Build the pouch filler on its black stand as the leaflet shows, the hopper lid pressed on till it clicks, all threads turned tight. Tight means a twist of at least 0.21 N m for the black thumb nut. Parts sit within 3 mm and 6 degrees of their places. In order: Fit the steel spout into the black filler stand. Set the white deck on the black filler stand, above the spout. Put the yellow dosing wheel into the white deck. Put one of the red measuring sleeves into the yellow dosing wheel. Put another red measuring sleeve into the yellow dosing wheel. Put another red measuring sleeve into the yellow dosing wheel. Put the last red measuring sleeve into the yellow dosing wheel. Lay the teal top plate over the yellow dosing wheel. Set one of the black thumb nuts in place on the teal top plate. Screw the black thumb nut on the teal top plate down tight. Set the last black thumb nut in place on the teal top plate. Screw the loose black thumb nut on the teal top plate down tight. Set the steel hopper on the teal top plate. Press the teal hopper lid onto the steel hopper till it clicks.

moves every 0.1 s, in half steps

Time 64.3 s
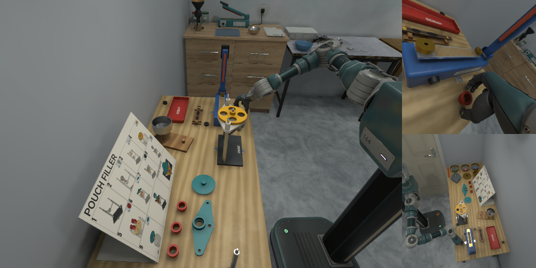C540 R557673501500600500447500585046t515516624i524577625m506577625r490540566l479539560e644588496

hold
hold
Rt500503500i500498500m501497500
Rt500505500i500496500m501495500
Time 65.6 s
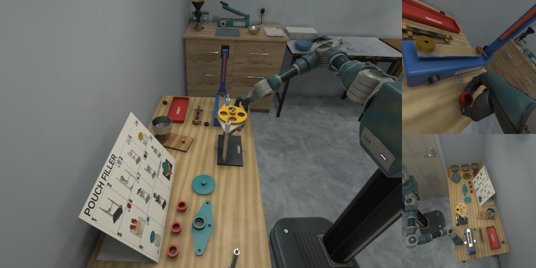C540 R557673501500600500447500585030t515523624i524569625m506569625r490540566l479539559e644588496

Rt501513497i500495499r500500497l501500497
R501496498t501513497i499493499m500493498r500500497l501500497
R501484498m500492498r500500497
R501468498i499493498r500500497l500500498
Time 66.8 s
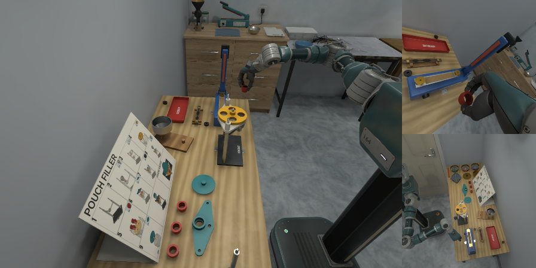C540 R557629498500600500446500584029t515524624i524569625m507568626r490541557l478541552e652590495

R504414410
R505440387r499502499l500501500
R502466374
R496482369
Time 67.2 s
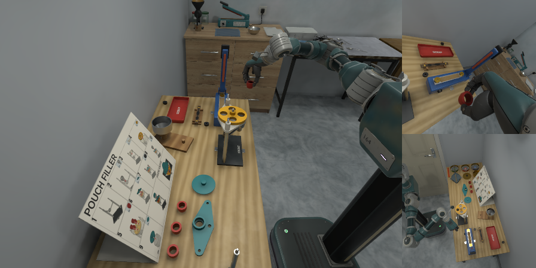C540 R558615478499600501447499585029t515524624i524569625m507568626r490543556l478542551e642587496

R478488371
R459490376
R435490386e365454472
R415490400e369452461
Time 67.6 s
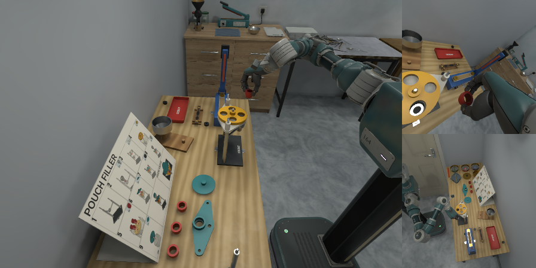C540 R550613453500600501447499585029t515524624i524569625m507568626r490543556l478542551e617579493

R402486413
R399490424
R410504436e412474446
R428520450500498502500e437480456
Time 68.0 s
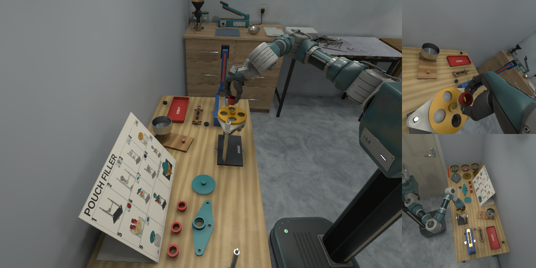C540 R530612437501600501447500585029t515524624i524569625m507568626r490543556l478542551e593571481

R458528471e467492475
R485530489e490504494
R502520500
hold
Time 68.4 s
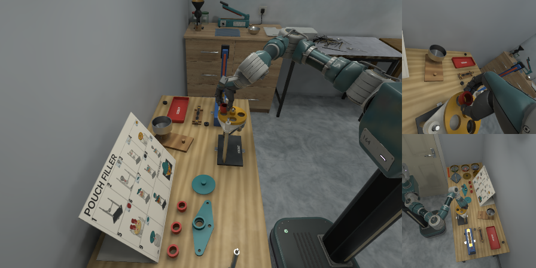C540 R524618434500600501447499585029t515524624i524569625m507568626r490543556l478542551e588570477

hold
hold
R501500498
R500502498501500498500
R500504498501500496500
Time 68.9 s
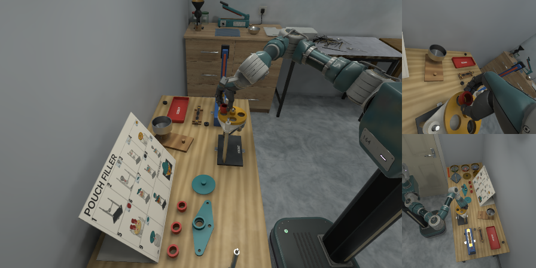C540 R524618434501600501447499584029t515524624i524569625m507568626r490543556l478542551e588571477

R500506498503500495500
R500506498
R501506498
R501508498
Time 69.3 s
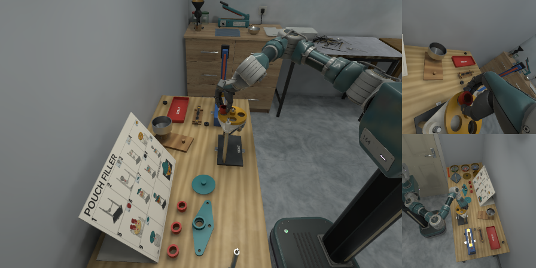C540 R524619434503600503447499584029t515524624i524569625m507568626r490543556l478542551e587571476

R503510497
R503508497t502514497
R503506497
R502504500
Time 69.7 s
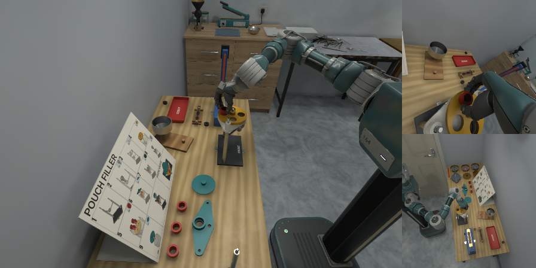C540 R524621434503600503447499584029t515524624i524569625m507568626r490543556l478542551e587572476

R502506501
R502506501
R502506500
hold
